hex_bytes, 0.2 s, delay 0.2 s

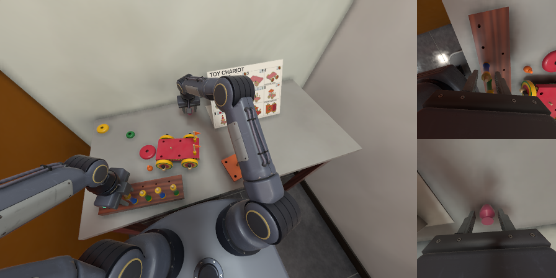R -106 639 638, -6 96 26, -98 -1 -19, 52. L -285 567 146, 0 100 0, 6 0 100, 38. Base. Camera 669, 0 82 57, 100 0 0

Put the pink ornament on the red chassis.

800800800800800800CDE800800800800800800FED800800800
